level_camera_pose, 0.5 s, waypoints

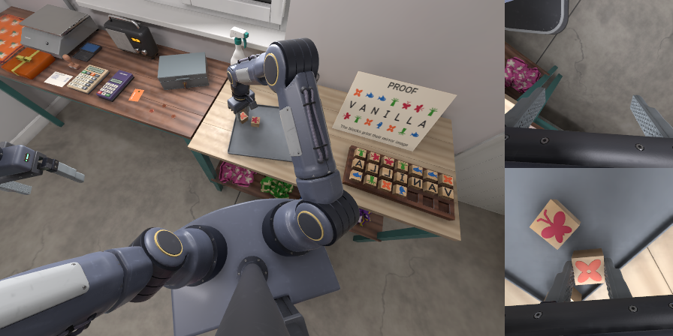R -44 679 565, 0 100 0, -76 0 -64, 36. L -477 415 145, 0 100 0, -97 0 -25, 110. Base. Head -14 66. Camera 709, 0 91 41, 100 0 0
R489670391500600500424500436036 L381604286500600500403500475110 B500500500 E500500

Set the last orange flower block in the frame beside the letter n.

R490659391500600500424500435029 E501500
